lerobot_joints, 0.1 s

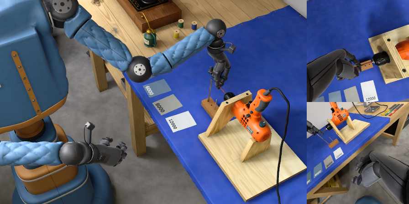R joints 65 -11 -86 55 -83 49 -143, 388 254 119, -70 40 -59, 69 60 -40, 20, tips 16 29 124, 25 65 124, 6 65 124, -14 66 121. L joints 54 26 74 76 -37 -107 20, 344 690 155, 30 -54 -78, 13 -79 60, 0, tips 25 -56 117, 26 -71 127, 6 -35 77, -12 -33 68. Torso joints 505. Camera 1077 63 1188, -57 28 -77, 46 89 -2
{"right_j1.pos": 65.5, "right_j2.pos": -11.1, "right_j3.pos": -86.0, "right_j4.pos": 54.6, "right_j5.pos": -83.5, "right_j6.pos": 48.8, "right_j7.pos": -142.7, "right_grip.pos": 21, "right_thumb_x.pos": 16.4, "right_thumb_y.pos": 28.7, "right_thumb_z.pos": 123.8, "right_index_x.pos": 25.2, "right_index_y.pos": 65.0, "right_index_z.pos": 124.4, "right_middle_x.pos": 5.6, "right_middle_y.pos": 65.2, "right_middle_z.pos": 124.3, "right_ring_x.pos": -14.3, "right_ring_y.pos": 65.9, "right_ring_z.pos": 121.2, "left_j1.pos": 54.2, "left_j2.pos": 26.1, "left_j3.pos": 73.8, "left_j4.pos": 76.1, "left_j5.pos": -37.2, "left_j6.pos": -106.6, "left_j7.pos": 20.4, "left_grip.pos": 0, "left_thumb_x.pos": 25.5, "left_thumb_y.pos": -55.9, "left_thumb_z.pos": 116.9, "left_index_x.pos": 25.6, "left_index_y.pos": -70.7, "left_index_z.pos": 126.6, "left_middle_x.pos": 5.6, "left_middle_y.pos": -34.7, "left_middle_z.pos": 76.8, "left_ring_x.pos": -12.4, "left_ring_y.pos": -33.1, "left_ring_z.pos": 67.8, "t1.pos": 505.3}

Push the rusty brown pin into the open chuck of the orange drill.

{"right_j1.pos": 65.5, "right_j2.pos": -11.1, "right_j3.pos": -86.0, "right_j4.pos": 54.5, "right_j5.pos": -83.5, "right_j6.pos": 48.8, "right_j7.pos": -142.7, "right_grip.pos": 21, "right_thumb_x.pos": 16.5, "right_thumb_y.pos": 28.4, "right_thumb_z.pos": 123.8, "right_index_x.pos": 25.7, "right_index_y.pos": 65.1, "right_index_z.pos": 124.4, "right_middle_x.pos": 5.6, "right_middle_y.pos": 65.4, "right_middle_z.pos": 124.4, "right_ring_x.pos": -14.6, "right_ring_y.pos": 65.8, "right_ring_z.pos": 121.2, "left_j1.pos": 54.4, "left_j2.pos": 26.1, "left_j3.pos": 73.6, "left_j4.pos": 75.5, "left_j5.pos": -37.2, "left_j6.pos": -106.3, "left_j7.pos": 20.8, "left_grip.pos": 0, "left_thumb_x.pos": 25.4, "left_thumb_y.pos": -57.1, "left_thumb_z.pos": 115.6, "left_index_x.pos": 25.9, "left_index_y.pos": -68.8, "left_index_z.pos": 126.2, "left_middle_x.pos": 5.6, "left_middle_y.pos": -34.2, "left_middle_z.pos": 77.4, "left_ring_x.pos": -12.3, "left_ring_y.pos": -33.1, "left_ring_z.pos": 67.9, "t1.pos": 505.3}
